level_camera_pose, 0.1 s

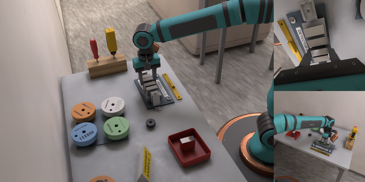R -19 774 1010, 0 100 -1, -96 0 -27, 49. Camera 1672, -6 63 77, 100 9 0
R495694502500600499404500473049

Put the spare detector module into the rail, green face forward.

R495695503500600499404500473039
